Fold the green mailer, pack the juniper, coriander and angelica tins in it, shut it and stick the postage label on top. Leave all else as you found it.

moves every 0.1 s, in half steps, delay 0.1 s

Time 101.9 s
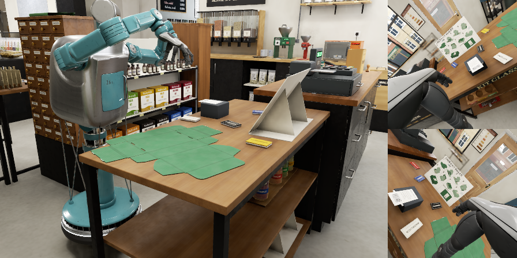C517 R476531618500600500594500465096t515488623i521606624m504606625e420497562 L479539711500600500406500535096t515512623i521394624m504394625e438537773

hold
B501500496
B505502485
B510503471
B514504457
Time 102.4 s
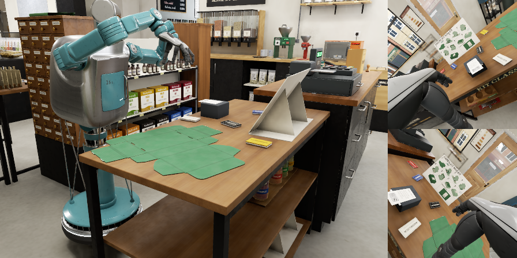C517 R475531615500600500593500463096t515488623i521606624m504606625e419497561 L481539708500600500407500538096t515512623i521394624m504394625e441537771

B518505446
B521506437
B523507431
B524507427
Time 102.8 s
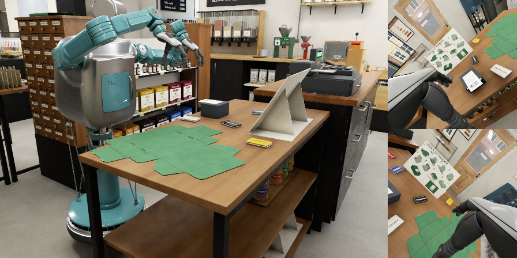C517 R475531594500600500585500447096t515488623i521606624m504606625e411497552 L497539685500600500415500553096t515512623i521394624m504394625e465537756

B524507428
B522506431
B520506438
B517505447
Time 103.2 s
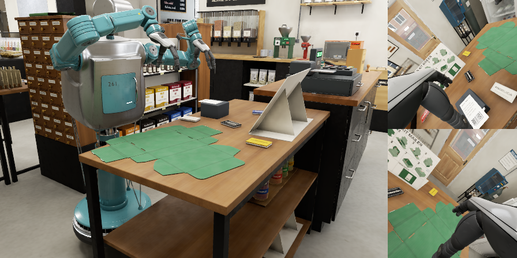C517 R469531570500600500572500430096t515488623i521606624m504606625e397497542 L510539654500600500428500570096t515512623i521394624m504394625e494537730

B514504459
B509503472
B504501486
hold
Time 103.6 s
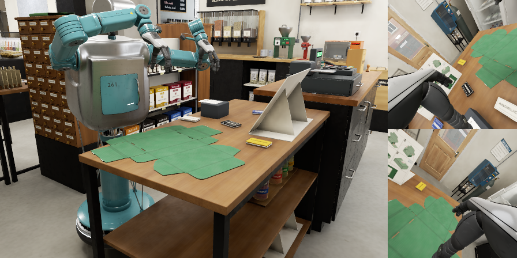C517 R464531557500600500564500423096t515488623i521606624m504606625e388497537 L514539636500600500437500577096t515512623i521394624m504394625e509537711

hold
hold
hold
hold
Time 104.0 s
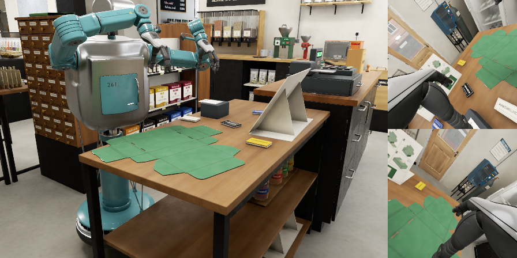C517 R463531558500600500564500423096t515488623i521606624m504606625e387497537 L513539636500600500437500577096t515512623i521394624m504394625e509537710

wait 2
Ri499500500m500490500
Ri497500500m500466493
Ri495500500m501446471
Ri495500500m502452457
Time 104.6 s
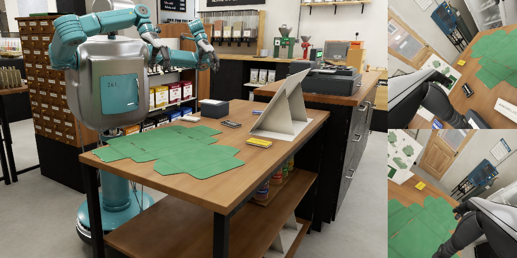C517 R463531557500600500563500423090t515488623i519606624m504581622e387497537 L513539636500600500437500577096t515512623i521394624m504394625e509537710

Rm502474462
hold
hold
Rm500500495
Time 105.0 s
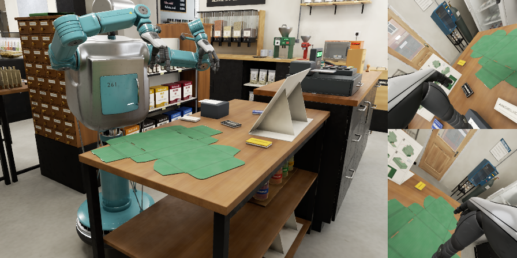C517 R463531557500600500563500423071t515488623i515605624m506543578e387497537 L513539636500600500437500577096t515512623i521394624m504394625e509537710

hold
hold
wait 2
Li499500500m500513500
Li496500500m500539491
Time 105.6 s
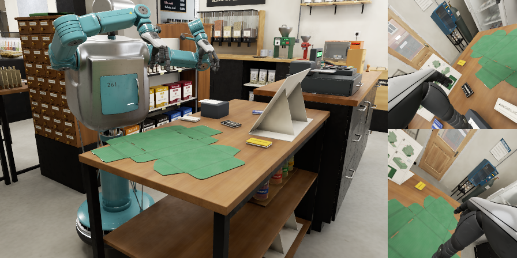C517 R463531557500600500563500423072t515488623i515605624m506544574e387497537 L513539636500600500437500577096t515512623i521394624m504394625e509537710

Li495500500m501556468
Li496500500m502545454
Lm502521461
Lm501505480
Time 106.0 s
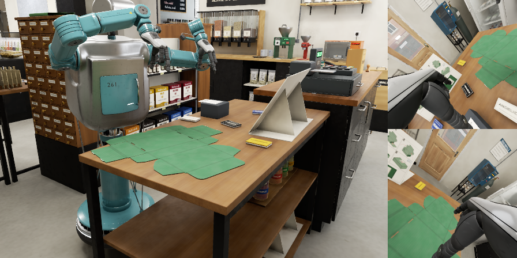C517 R463531557500600500563500423072t515488623i515605624m506544574e387497537 L513539636500600500437500577074t515512623i516395624m505451595e509537710

hold
hold
hold
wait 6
R488520504500490496500t500505502i500489502 L490512474500512500500e498474512
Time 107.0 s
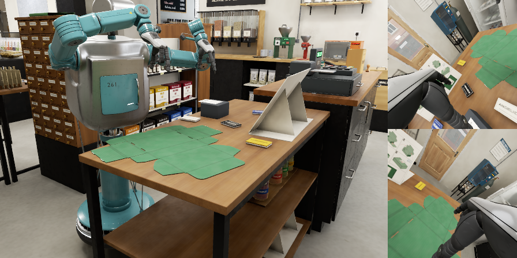C517 R463531557500600500563500423072t515488623i515605624m506544574e387497537 L513539636500600500437500577072t515512623i516395624m506456575e509537710

R474542508498478490500t500511501i500484500 L479526446500526500500e500456510
R466556507498472488500t500512501i500485496 L473534432500532500500e512484480
R464560509498470486500t500512500i500488489 L471536424498536500500
R462564511498468486500i501488484 L469540415498538500500
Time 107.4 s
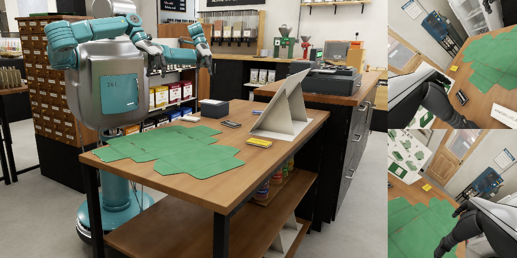C517 R458539559507600499574494433052t515498624i515587622m506544574e381502532 L509544626500600500451500587072t515512623i516395624m506456575e510532710

R460566509498466486500i501490488 L467542413498538500500
R460566509498466486500t500500497i501497493 L465540415500538500500
R460566511498466486500t500504493i500498498 L467540417500540500500
R462566511498466486500t501511485 L469540417498540500500
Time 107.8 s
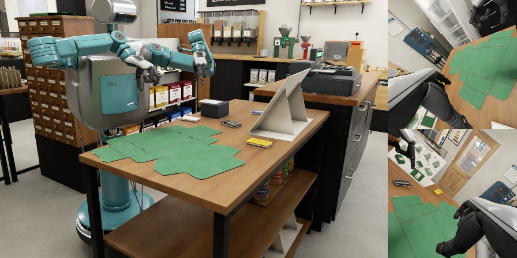C517 R451553561518598500587485453040t516505624i516576607m506544574e367514524 L502553608500600500477500597072t515512623i516395624m506456575e515544691

R460564511500466486500t500511484 L469540417498538500500
R460564511500468486500t500508493i500498500e416554495 L467540417498538500500
R460566509498468486500t499503503i501494498m500500498e414548501 L467540417498538500500
R462566509498466486500t500500498i500501500m501500500 L469540419498538500500
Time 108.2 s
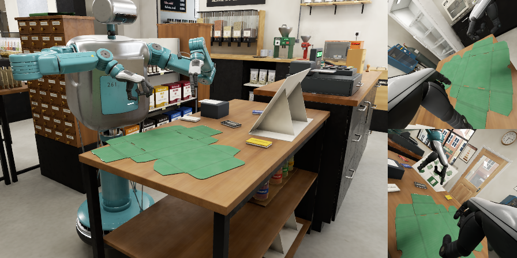C517 R443566564527596504594475475026t516517610i516574607m506544574e351527522 L496561591500600500506500600072t515512623i516395624m506456575e514552674

R462566509498466486500t500500496m500500501 L469540419500538500500
R462566509498466484500i499503501m500500501 L467540417500538500500
R460566511498466484500t500499500i500500501 L467540417498538500500
R460564509498468486500t500501499i500500501 L467540417498538500500
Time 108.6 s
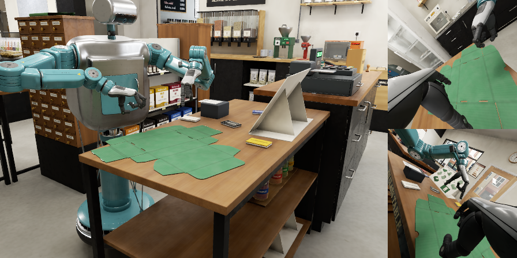C517 R436578566534593509594466496027t516518607i516575607m506544574e334536524 L490568576499600500530500595072t515512623i516395624m506456575e511557658

R462564509500468486500 L469540417498538500500
R470550508500474488500 L469540417498538500500
R484526504500486494500 L469540417498538498500
Ri500500499 L469540419498538498500
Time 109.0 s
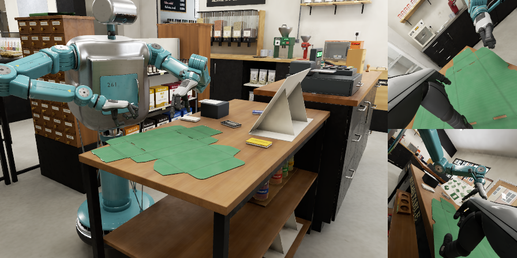C517 R428591568541590517588456518026t516519606i516575608m506544574e323540528 L482578556499600500558501582072t515512623i516395624m506456575e504558642

L469540419498538500500
L475532436498530500500
L487516468498516500500
hold
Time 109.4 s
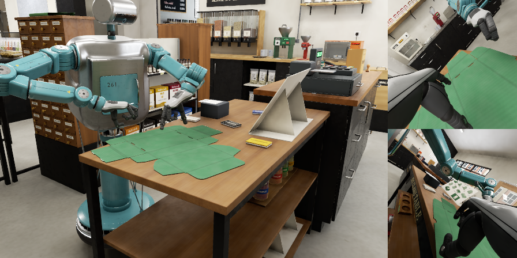C517 R428592568541590517588456518025t516519606i516575607m506544574e323539528 L477585542499600500576501565072t515512623i516395624m506456575e494554625

hold
hold
R498522502500500496500 L498528500
R496542504502500492500 L498556500500500498500
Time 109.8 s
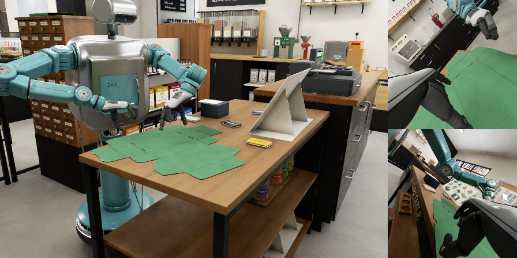C517 R428591568541590517588456518025t516519606i516575607m506544574e323539528 L477585542499600499576501565072t515512623i516395624m506456575e493553624

R494552504502500490500 L496566502
R494548504502500490500 L498554502
R496532504 L498544502
L500532500
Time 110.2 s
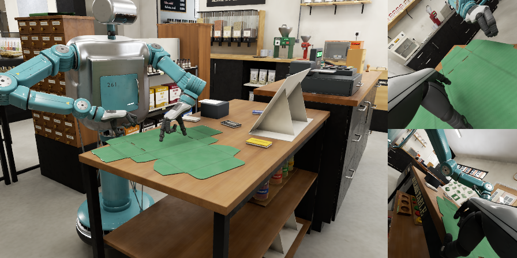C517 R427602569547586519585450518025t516519606i516575607m506544574e320549532 L476598542500600499576501565072t515512623i516395624m506456575e491559625

L500518500
hold
hold
hold
L500504500
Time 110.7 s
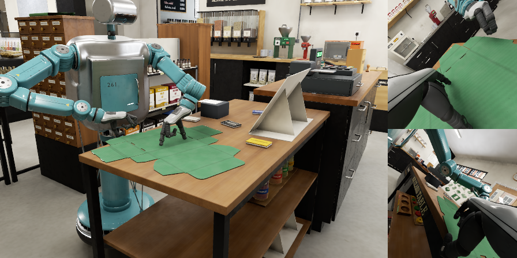C517 R427602569547586519585450518025t516519606i516575607m506544574e320550533 L476601542500600499576501565072t515512623i516395624m506456575e491560626

L500510500
L500514500
L500516500
L500518502
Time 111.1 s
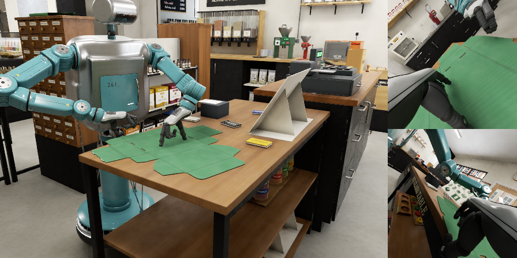C517 R427602569547586519585450518025t516519606i516575607m506544574e320550533 L476602542500600499576501565073t515513623i516395624m506456575e490561626

L502516502i499500500
Lt500498501
hold
Lt500497501i500499500
R500504498
R500520496 L502520502
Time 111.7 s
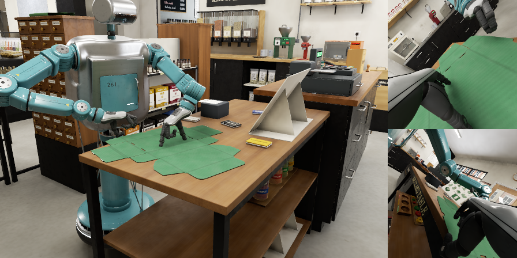C517 R427602569547586519585450518025t516519606i516575607m506544574e320550533 L476602542500600499576501565073t515513623i515395624m506456575e490561625

R504536492500502500500 L502524502
R510528486 L502528502t501496501
R514510480 L502532502
R514498480 L502534502
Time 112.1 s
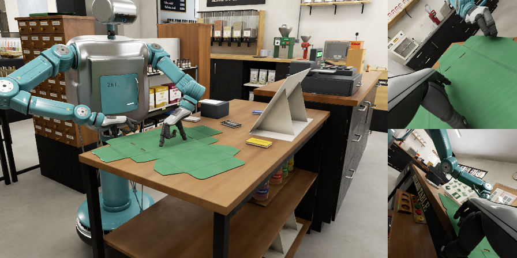C517 R427607568547586518585450517025t516519606i516575607m506544574e321553534 L476602542500600498576501565074t515514622i515395624m506456575e490561625

R512492484 L504536502
R512484492500500504500 L504538502t501493502i500498499
R514478498498500508500
R526470500496502514500 Lt500492503
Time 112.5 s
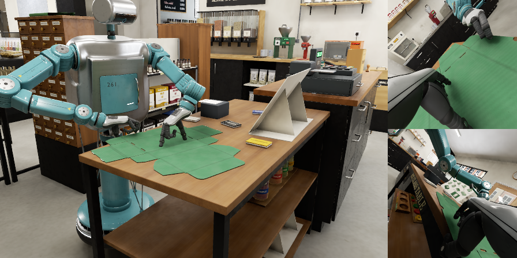C517 R430606565547586518585450517026t516518606i516575607m506544574e323551532 L476602541500600498576501565075t516515622i515395624m506456575e490561625

R540462505494504520500e563454465 L504540504t500491503i500497499
R554454501490504524500 Lt500490503
R562450495486504524500
R566452483486502520500t497502499 Lt500490503
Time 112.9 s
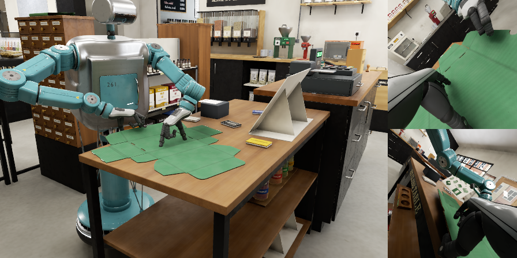C517 R436599566536592513591462516027t519517607i516575607m506544574e334543526 L476602541500600498576501565075t515515622i515394624m506456575e490561625

R568460473488500516500t496503499 Lt500490503
R565474463492494510500 Lt500490503
R557488455498488504500 Lt500489503
R547502453500482496500t497503499
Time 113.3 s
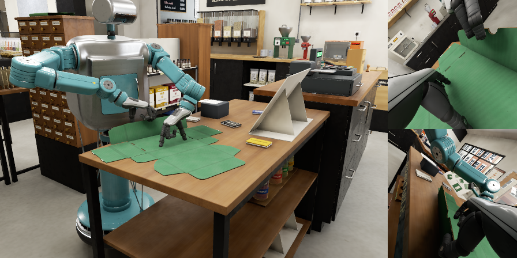C517 R448591562526597505595474519027t517518607i516575607m506544574e351531522 L476602541501600498576501565074t515514623i515393623m506456575e490560625

R537512455502478492500 Li501500500
R527520458502478490500 Lt500489503
R519520458502480490500t497502499e576414523
R509518466502486492500 Li501501501
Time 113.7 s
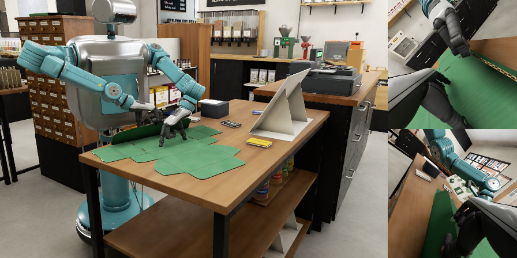C517 R455592555528595510590470531025t516519606i516575607m506544574e362517523 L476602541501600498576500565074t515514623i515393623m506456575e490560625

R498510476502492496500 Lt500488503
R480488486500502498500t498499500 Li501502501
R462462491500510500500t498497501
R438440497500514500500 L500540504502500502500
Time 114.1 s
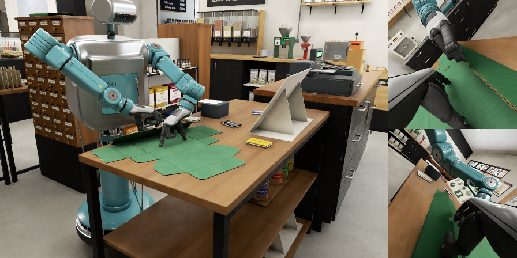C517 R454593551532594513587466536022t516522605i516575607m506544574e366510525 L476602541501600499576500565074t515514623i515393623m506456575e490560625

R422436501502514500500t499497501 Li501502501
R420454509504510498500t499498501
R428476515506504498500t500499500 Lt500489503
R432488517506502498500t501500500 Li501503501
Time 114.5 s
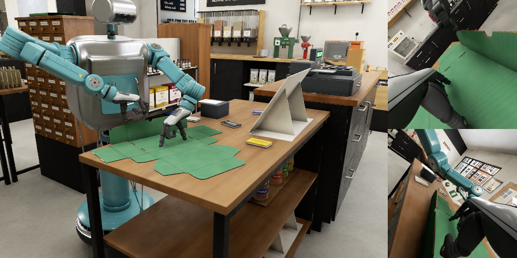C517 R439581551534594510590465527026t515518606i516575607m506544574e342509524 L476602541501600498576500565074t515514622i515393623m506456575e490560625

R438490517506502498500 Lt500490502
R460496511t501500500
Lt500490502
L502540504t500491502
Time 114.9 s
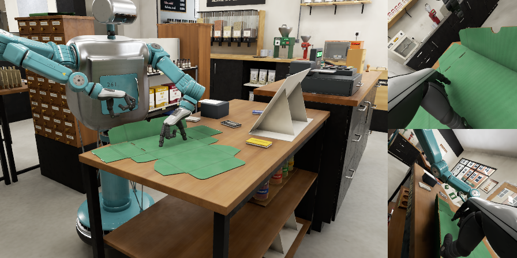C517 R427578555536592512589462525026t516518606i516575607m506544574e328509527 L476602541501600498576501565075t515514622i515393623m506456575e490561625

R504502496 Li501504502
Lt499493501i501505502
hold
Li501506502
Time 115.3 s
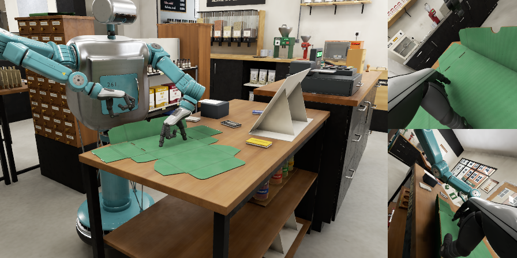C517 R427578555535593513589462525026t516518606i516575607m506544574e328508527 L476602541501600499576500565074t515513622i515392623m506456575e490560625

hold
hold
Li501507502
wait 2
Li501508502
hold
Li501509503
Li501511503
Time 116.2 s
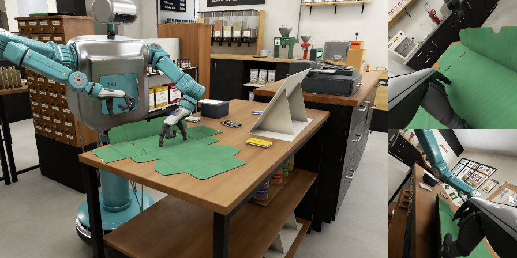C517 R427578555535593513589463525026t516518606i516575607m506544574e329508527 L476602541500600498576501565076t515515621i515393623m506456575e490560625

Li501513504
Li501515504
Lt499491502i501516504
L502542504i501516504
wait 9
Lt498490503
hold
L504542506
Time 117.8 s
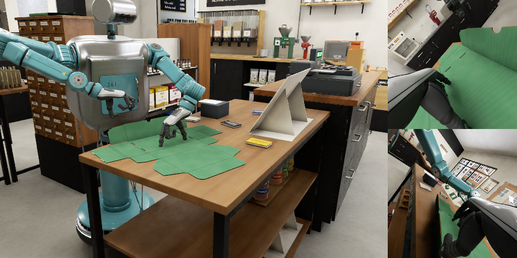C517 R427578555535593513589463525026t516518606i516575607m506544574e329508527 L475602541499600498576502565076t515517621i515395624m506456575e490561625

Lt498490502
Li502514503
hold
hold
hold
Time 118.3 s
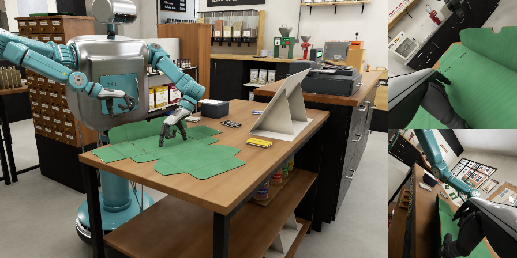C517 R427578555535593513589462525026t516518606i516575607m506544574e329508527 L476602541500600498576501565076t515516621i515395623m506456575e490561625

Lt498490502
hold
hold
hold
hold
hold
hold
hold
hold
hold
Lt497490502
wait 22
Li501515504
hold
hold
hold
hold
hold
hold
hold
hold
hold
hold
hold
hold
hold
hold
R484490478500510492500t500498500i500503500
R467482461500520484500t499492507i499508508
R463498463500520484500t499489513i499513516
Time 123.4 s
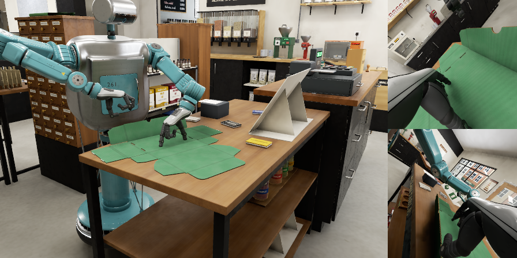C517 R426577554537592512589461523026t516518606i516576607m506544574e325509528 L476602541500600498576502565076t515516621i515395624m506456575e490561625

R472526474500514490500t499486516i499512516
R486556482500508496500t498487511i500511509
R498574486t502492505
R516566474502498500500t502497501i500503500
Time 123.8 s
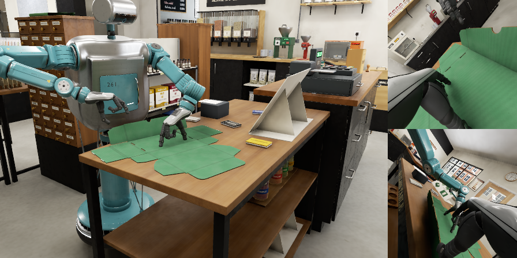C517 R420581548546588507587453513051t515502624i515593625m506544574e311523533 L476602541500600498576501565076t514516621i515395624m506456575e490561625

R537542457502490500500t501498500e563486467
R547512449500484496500t499499500e579456463 Lt498490502
R543496457502478494500e581448469
R541486467502474490500t499500500e574460477
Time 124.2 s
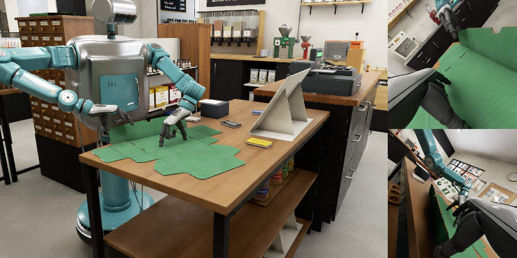C517 R425590542547588511586452518057t516498625i515596625m506544574e322523528 L476602541500600498576502565076t515516621i515395624m506456575e490561625

R544484479504468490500e572482481
R550484493504466488500e566500485
R556488505506466488500t498501499e566518487
R556492519506466488500e566530489
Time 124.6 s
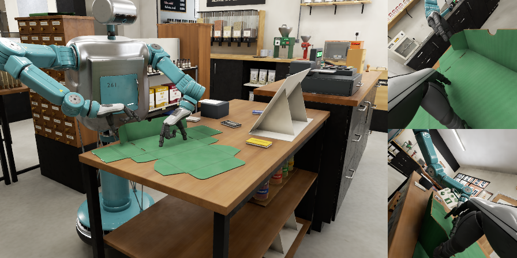C517 R434586538550584523576445535058t516497624i515596625m506544574e337518523 L476602541500600498576501565076t515516621i515395624m506456575e490561625

R551500533506466490500t498502500e560534493
R541504539506470492500e554528497
R531506543506472494500e552520499
R521512546504478496500e542516501
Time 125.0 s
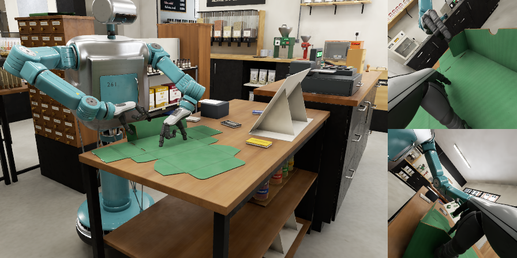C517 R444584545548579538562438549058t514497624i515596625m506544574e350524522 L476602541500600498576501565076t515516621i515395624m506456575e490561625

R517516546504482496500t500502500e528518502
R509516540e516516502
R501516532502496500500t501502501
R500510520
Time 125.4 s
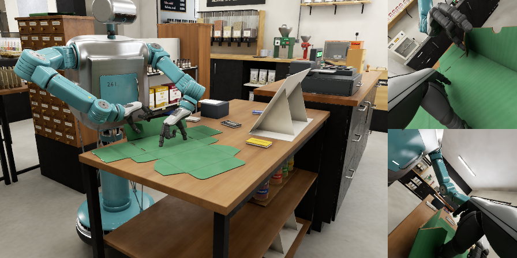C517 R447586555545577546553436555056t514498624i515596625m506544574e356527522 L476602541500600498576501565076t515516621i515395624m506456575e490560625

hold
R502494476496506504500
R503482448490514512500t501500500i500498500
R493468442484522518500t501504500i500493498
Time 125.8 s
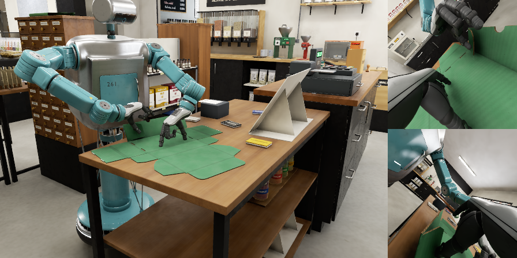C517 R446587557544577545555437555055t514499625i515596625m506544574e356527522 L476602541500600498576501565076t515516621i515395624m506456575e489560625

R481462456482524522500t501507496i500488489e450432503
R474460474486524520500t501510490i501487483e448438507
R476464486490520516500t500511485i501489486e454448509
R480464492492518514500t501510486i501497493e464448511
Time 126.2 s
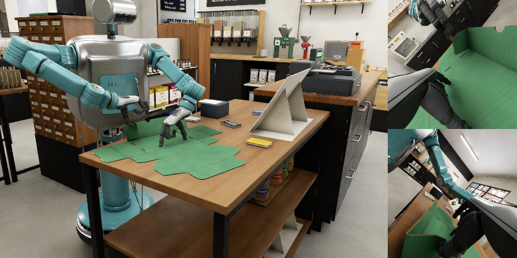C517 R443580548540587530569450552043t515505623i515584618m506544574e348514523 L476602541500600498576501565076t515516621i515395624m506456575e490560625

R480468494494516514500t500502497i500500499e472450514 Le496514504
R488476496496512510500t500505498i501495498m500500499e482462512
R496492496t500502497i500497499m500500499
Ri500499500m500500501
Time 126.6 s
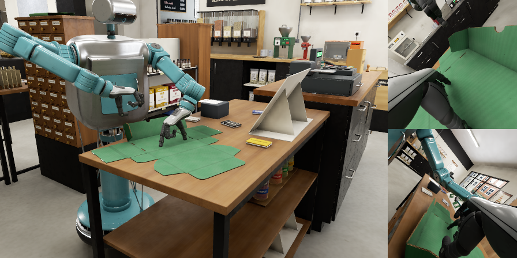C517 R438573546535592520580460545030t516515611i516577608m506544574e342505525 L476602541500600498576501565076t515516621i515395624m506456575e490561625

Rt501501498m500500501
Rt500499499 Lt498490502
Rt500501500
Li502515503
R504504496t500501500
R506504494
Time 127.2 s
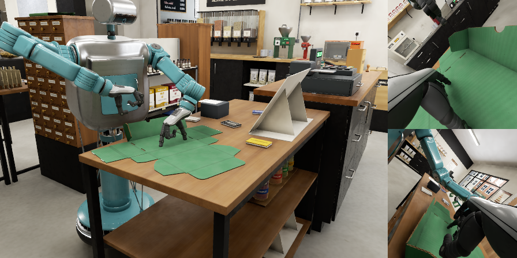C517 R438572546534592519581461544026t516518607i516575608m506544575e341504525 L476602541500600498576501565076t515516621i515395624m506456575e490561625

Li502515504
hold
R502504496
hold
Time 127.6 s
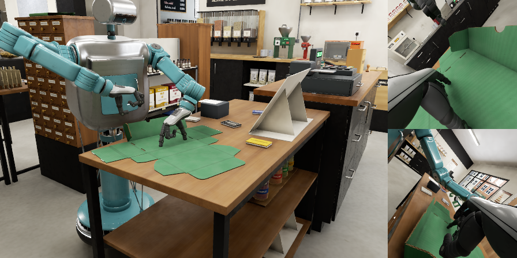C517 R439572546534592520580461545026t516518607i516575608m506544575e342505525 L476602541500600498575501566076t515516621i516395624m506456575e490561625

hold
hold
hold
hold
hold
hold
hold
hold
hold
hold
Lt499490502
Li501515503
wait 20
Lt498489503
hold
hold
Li501515504
hold
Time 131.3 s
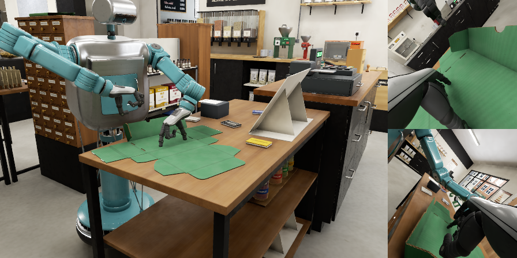C517 R438573546534592520580461544026t516518607i516575608m506544575e342505525 L475602541499600498576502565076t515517621i515396624m506456575e490561625

hold
Lt499490502
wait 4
Lt499492501
hold
hold
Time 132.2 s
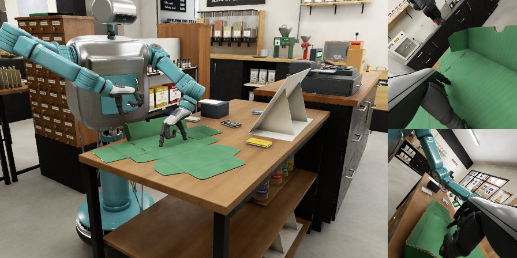C517 R438573546534592520580461544026t516518607i516575608m506544575e342505525 L476602541500600498576501565076t515516621i515395624m506456575e490561625

Lt498491502
Li502515504
hold
hold
Li502515503
Lt499490502
hold
Lt498489502
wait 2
